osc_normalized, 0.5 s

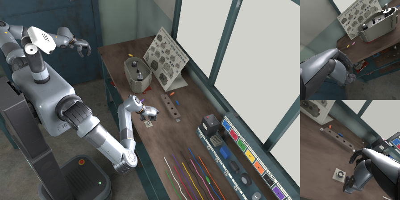R 498 -252 62, 2 -1 -100, 86 -50 2, 25, tips 17 18 108, 27 75 109, 6 44 75, -13 40 67. L 500 400 173, 1 -1 -100, -98 17 -1, 22, tips 17 -27 124, 25 -66 124, 6 -66 125, -13 -40 66. Base. Camera -209 -885 1303, 49 45 -75, 71 -70 5

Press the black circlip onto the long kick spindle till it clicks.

[0.013, 0.001, -0.219, 0.003, -0.005, 0.000, 0.55, -0.001, 0.020, -0.001, 0.001, -0.021, -0.004, 0.000, 0.000, 0.000, 0.000, 0.000, 0.000, 0.000, 0.000, 0.000, 0.000, 0.000, 0.000, 0.52, 0.000, 0.000, 0.000, 0.000, 0.000, 0.000, 0.000, 0.000, 0.000, 0.000, 0.000, 0.000, 0.000, 0.000, 0.000]
